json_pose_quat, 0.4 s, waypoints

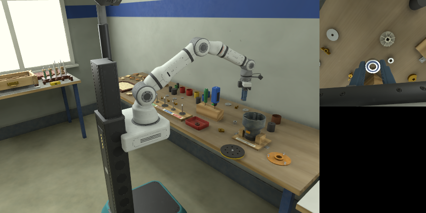R 728 -125 917, 0 0 -100, -59 -81 0, 30. Base. Camera -465 -1093 1484, 46 80 -39, 86 -51 -4
{"arm": {"position": [0.728, -0.125, 0.917], "rotation": [0.001, -0.951, 0.308, -0.001], "gripper": 0.030}, "base": [0.000, 0.000, 0.000]}

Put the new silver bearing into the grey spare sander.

{"arm": {"rotation": [0.001, -0.954, 0.301, -0.001], "gripper": 0.000}, "base": [0.001, 0.001, -0.017]}
